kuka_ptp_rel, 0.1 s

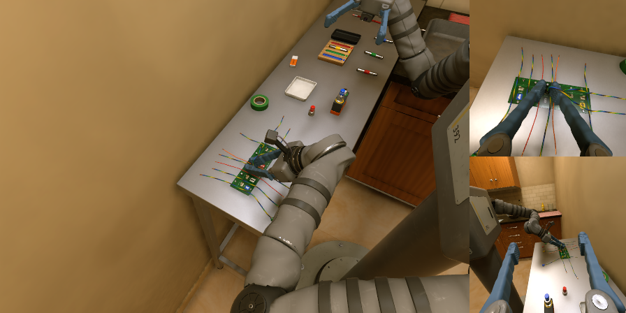R joints -4 34 50 119 -90 123 -88, 318 -348 1137, 27 96 -7, 96 -27 5, 124. L joints 66 22 -96 124 51 -110 -54, 489 -26 891, 72 -17 -67, -23 -97 0, 9. Camera 364 403 1539, 23 -55 -80, -94 -33 -4

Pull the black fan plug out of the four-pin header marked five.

L: GRIP(4.9)
